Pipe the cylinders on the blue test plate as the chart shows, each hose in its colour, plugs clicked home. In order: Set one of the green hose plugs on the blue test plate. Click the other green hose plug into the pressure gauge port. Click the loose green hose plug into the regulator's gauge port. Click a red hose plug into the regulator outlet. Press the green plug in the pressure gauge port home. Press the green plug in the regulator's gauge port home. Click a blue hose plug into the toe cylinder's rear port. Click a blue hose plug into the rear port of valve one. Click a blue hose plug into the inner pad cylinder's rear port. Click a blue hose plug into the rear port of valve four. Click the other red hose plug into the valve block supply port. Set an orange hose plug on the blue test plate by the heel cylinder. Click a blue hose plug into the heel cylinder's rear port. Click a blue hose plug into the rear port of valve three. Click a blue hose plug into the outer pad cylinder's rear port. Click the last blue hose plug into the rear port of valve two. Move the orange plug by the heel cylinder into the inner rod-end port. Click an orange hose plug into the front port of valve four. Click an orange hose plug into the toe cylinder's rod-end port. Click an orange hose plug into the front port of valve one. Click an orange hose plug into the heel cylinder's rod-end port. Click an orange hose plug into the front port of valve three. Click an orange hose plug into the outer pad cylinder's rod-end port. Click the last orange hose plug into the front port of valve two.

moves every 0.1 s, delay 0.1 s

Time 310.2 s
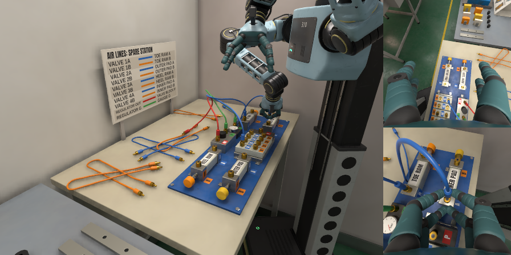C524 R591596501518577561596499473008t518490630i519514630m481504630r481494630e547519527 L544528426477577440406500535111t519566631i519434631m481434631r481566631e573459390

R499508497502500499500
R500506499
R501505501
R501505501
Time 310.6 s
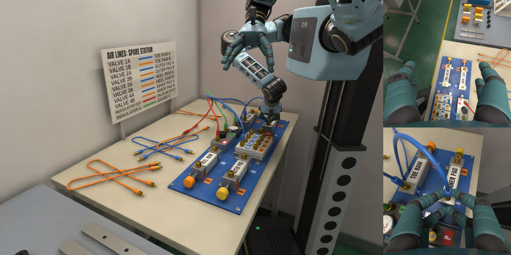C524 R591599500519575563596498473008t518490630i519514630m481504630r481494630e548522524 L544528426477577440406500535111t519566631i519434631m481434631r481566631e573459390

R501505501
R501505501
hold
Rt500517492i500472485m500475484r500525484
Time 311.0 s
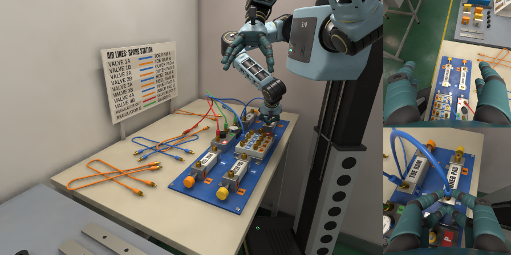C524 R591600500519575563596498473008t518490630i519514630m481504630r481494630e548523524 L544528426477577440406500535111t519566631i519434631m481434631r481566631e573459390

Rt500520489i500468480m500471479r500529479
Rt500523487i500464476m500467474r500533475
Rt500526484i500461471m500464469r500536470
R501501501t500528482i500458467m500461465r500539466
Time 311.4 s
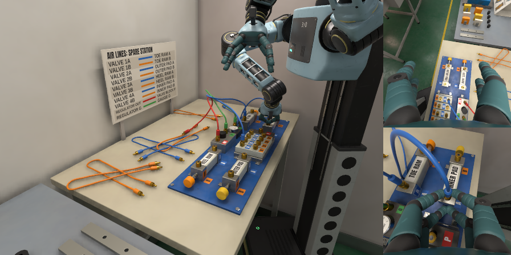C524 R591601500519575564596498473007t519490630i519514630m481504630r481495630e548523524 L544528426477577440406500535111t519566631i519434631m481434631r481566631e573459390

Rt500529481i500457464m500460462r500540463
hold
R501503501
R501505502
R501507502
R501508502
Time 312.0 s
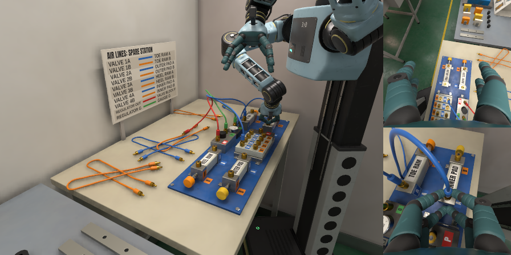C524 R591601500519575564596498473007t519490629i519513630m481504630r481495630e548523524 L544528426477577440406500535111t519566631i519434631m481434631r481566631e573459390

R501508502
R502508502
R501509502
R501509503t499529480i500457465
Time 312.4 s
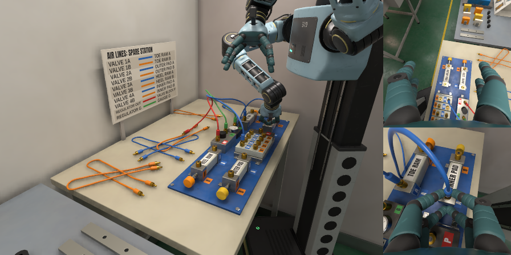C524 R591602500519574564596498473007t519491629i519513630m481504630r481495630e549524523 L545528426477577440406500535111t519566631i519434631m481434631r481566631e573459390

R501507503
R501506502
R501504502
R501501502
R501500502
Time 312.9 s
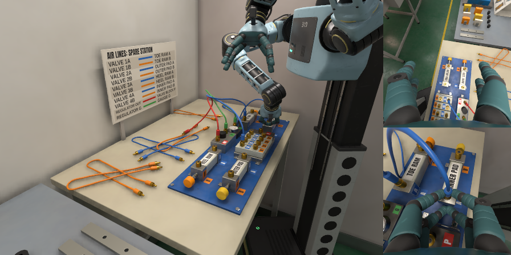C524 R591603500520574564596498473007t519491629i519513630m481504630r481495630e549524523 L545528426477577440406500535111t519566631i519434631m481434631r481566631e573459390

R501500502
hold
hold
hold
